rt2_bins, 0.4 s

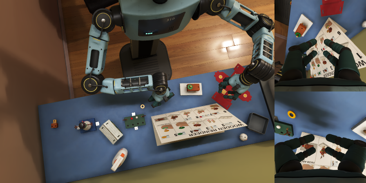R 419 -25 828, 29 9 -95, -34 94 -2, 23, tips 19 -20 109, 19 20 109, -19 19 109, -19 -19 109. L 450 267 968, 16 -22 -96, 86 51 3, 17, tips 18 17 131, 19 -16 131, -19 -17 131, -19 16 131. Base. Camera 529 -186 1869, -18 4 -98, 19 98 0

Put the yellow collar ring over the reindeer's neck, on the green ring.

0 141 74 103 132 122 81 202 128 128 128 128 128 128 128 128 128 128 128 128 128 128 128 128 128 128 217 128 128 128 128 128 128 128 128 128 128 128 128 128 128 128
